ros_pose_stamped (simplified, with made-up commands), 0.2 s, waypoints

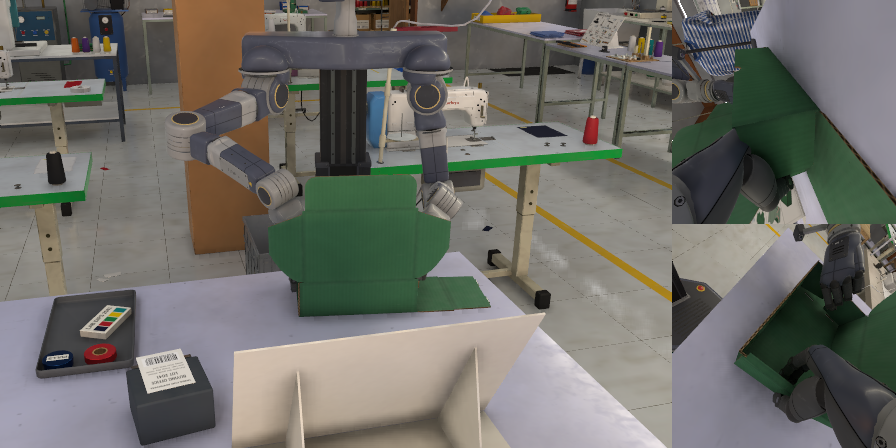R 518 -121 27, 7 -30 -95, -7 95 -31, 5, tips 16 35 123, 22 55 122, 5 55 121, -10 43 56, -22 42 51. L 531 121 41, 86 9 -51, -10 99 0, 0, tips 18 -40 106, 20 -53 108, 6 -45 63, -10 -43 56, -22 -42 51. Base. Camera 1942 -94 732, -93 3 -36, 4 100 0
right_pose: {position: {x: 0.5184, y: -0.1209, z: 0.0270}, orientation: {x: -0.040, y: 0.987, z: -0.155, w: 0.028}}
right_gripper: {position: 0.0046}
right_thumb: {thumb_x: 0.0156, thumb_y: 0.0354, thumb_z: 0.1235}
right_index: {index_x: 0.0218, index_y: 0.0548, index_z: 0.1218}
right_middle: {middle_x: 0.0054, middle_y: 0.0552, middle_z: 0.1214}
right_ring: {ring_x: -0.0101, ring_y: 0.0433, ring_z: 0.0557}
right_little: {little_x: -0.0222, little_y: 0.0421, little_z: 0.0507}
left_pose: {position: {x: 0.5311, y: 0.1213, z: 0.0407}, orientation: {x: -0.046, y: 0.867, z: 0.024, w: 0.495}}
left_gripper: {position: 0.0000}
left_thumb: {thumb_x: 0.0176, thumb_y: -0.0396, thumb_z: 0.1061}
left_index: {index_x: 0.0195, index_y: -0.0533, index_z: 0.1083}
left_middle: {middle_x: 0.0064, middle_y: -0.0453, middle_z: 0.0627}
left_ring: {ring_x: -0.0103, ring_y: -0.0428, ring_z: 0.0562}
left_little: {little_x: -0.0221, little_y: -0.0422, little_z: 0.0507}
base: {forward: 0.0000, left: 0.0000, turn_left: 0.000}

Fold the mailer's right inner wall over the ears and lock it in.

right_pose: {position: {x: 0.5185, y: -0.1189, z: 0.0250}, orientation: {x: -0.039, y: 0.987, z: -0.155, w: 0.025}}
right_gripper: {position: 0.0000}
right_thumb: {thumb_x: 0.0156, thumb_y: 0.0353, thumb_z: 0.1235}
right_index: {index_x: 0.0219, index_y: 0.0549, index_z: 0.1218}
right_ring: {ring_x: -0.0101, ring_y: 0.0426, ring_z: 0.0561}
right_little: {little_x: -0.0215, little_y: 0.0412, little_z: 0.0508}
left_pose: {position: {x: 0.5389, y: 0.1197, z: 0.0339}, orientation: {x: -0.037, y: 0.855, z: 0.023, w: 0.517}}
left_gripper: {position: 0.0010}
left_thumb: {thumb_x: 0.0195, thumb_y: -0.0553, thumb_z: 0.0953}
left_index: {index_x: 0.0219, index_y: -0.0381, index_z: 0.0970}
left_middle: {middle_x: 0.0064, middle_y: -0.0445, middle_z: 0.0624}
left_ring: {ring_x: -0.0107, ring_y: -0.0422, ring_z: 0.0560}
left_little: {little_x: -0.0212, little_y: -0.0405, little_z: 0.0519}
base: {forward: -0.0003, left: -0.0001, turn_left: 0.000}
